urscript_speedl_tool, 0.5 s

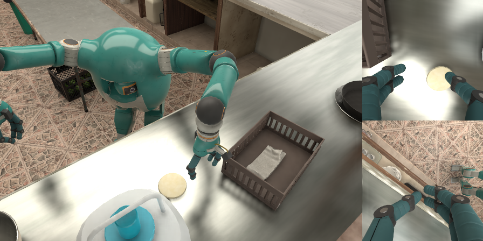R -565 677 583, 0 100 1, 19 -1 98, 3, tips 0 -10 145, 12 10 147, -12 9 147. L 72 689 474, -1 100 -3, -73 -3 -68, 70, tips 0 48 146, 12 -37 147, -12 -42 147. Camera 816, 0 71 70, 100 0 0

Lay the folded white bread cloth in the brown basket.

speedl(in_tool([0.000, 0.000, 0.000, 0.00, 0.00, 0.00]), a=5) # right
rq_move(249) # right
set_thumb([0.000, 0.000, 0.000]) # right
set_index([0.000, 0.000, 0.000]) # right
set_middle([0.000, 0.000, 0.000]) # right
speedl(in_tool([0.093, -0.130, -0.044, 0.00, 0.08, -0.07]), a=5) # left
rq_move(186) # left
set_thumb([0.000, -0.032, 0.000]) # left
set_index([0.000, 0.020, 0.000]) # left
set_middle([0.000, 0.030, 0.000]) # left
